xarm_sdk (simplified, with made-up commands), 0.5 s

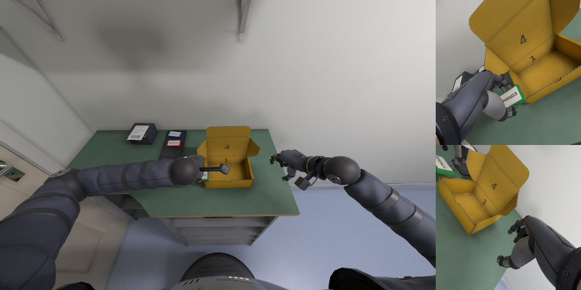R 441 -256 971, 16 7 -98, 89 41 17, 40, tips 15 9 124, 15 84 125, 7 43 74, -10 40 66, -21 39 60. L 439 55 956, 0 0 -100, -100 0 0, 41, tips 15 -21 124, 23 -77 126, 6 -77 125, -10 -43 56, -22 -42 51. Base. Head -2 47. Camera 130 -3 1462, 68 -3 -73, -4 -100 0
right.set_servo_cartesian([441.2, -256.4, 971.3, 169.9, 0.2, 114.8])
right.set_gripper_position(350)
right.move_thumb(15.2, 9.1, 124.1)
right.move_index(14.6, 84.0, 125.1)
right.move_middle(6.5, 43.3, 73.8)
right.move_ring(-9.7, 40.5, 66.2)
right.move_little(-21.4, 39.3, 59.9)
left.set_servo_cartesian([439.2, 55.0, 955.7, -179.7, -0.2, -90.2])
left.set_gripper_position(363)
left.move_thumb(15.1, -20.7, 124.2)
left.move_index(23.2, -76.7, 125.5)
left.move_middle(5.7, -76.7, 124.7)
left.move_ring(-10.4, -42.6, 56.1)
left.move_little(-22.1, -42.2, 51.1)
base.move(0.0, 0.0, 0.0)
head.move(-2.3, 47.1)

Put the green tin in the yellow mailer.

right.set_servo_cartesian([441.2, -256.4, 971.1, 169.9, 0.2, 114.8])
right.set_gripper_position(349)
right.move_thumb(15.2, 9.2, 124.2)
right.move_index(14.6, 83.9, 125.1)
right.move_middle(6.5, 43.3, 73.9)
right.move_ring(-9.8, 40.7, 66.0)
right.move_little(-21.7, 39.5, 59.4)
left.set_servo_cartesian([476.6, -54.4, 951.2, -179.9, -0.2, -90.3])
left.set_gripper_position(231)
left.move_thumb(16.2, -37.2, 120.9)
left.move_index(22.8, -67.4, 124.2)
left.move_middle(5.5, -68.7, 122.8)
left.move_ring(-10.6, -42.7, 55.8)
left.move_little(-21.7, -42.2, 51.2)
